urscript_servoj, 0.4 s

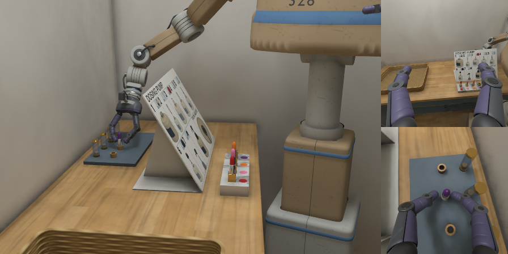R joints -39 44 33 62 -47 14 107, 173 -619 909, 61 9 -79, 15 -99 0, 23, tips 0 -19 146, 0 20 147. L joints 9 62 -3 141 -38 14 163, 310 130 1329, 29 -95 -15, -96 -29 -3, 126, tips 0 75 146, 0 -74 147. Torso joints 719. Base. Camera 1201 169 1354, -85 -43 -30, -45 89 -1
servoj([-0.6883, 0.7644, 0.5801, 1.0735, -0.8284, 0.2501, 1.8736]) # right
rq_move(209) # right
set_thumb([0.000, -0.019, 0.146]) # right
set_index([0.000, 0.020, 0.147]) # right
servoj([0.1586, 1.0748, -0.0541, 2.4571, -0.6706, 0.2425, 2.8466]) # left
rq_move(0) # left
set_thumb([0.000, 0.075, 0.146]) # left
set_index([0.000, -0.074, 0.147]) # left
set_torso([0.719])
set_base([0.000, 0.000, 0.0000])

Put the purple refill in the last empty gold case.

servoj([-0.6718, 0.7725, 0.5640, 1.0465, -0.8265, 0.2606, 1.8656]) # right
rq_move(236) # right
set_thumb([0.000, -0.013, 0.146]) # right
set_index([0.000, 0.012, 0.146]) # right
set_base([0.000, 0.000, 0.0004])
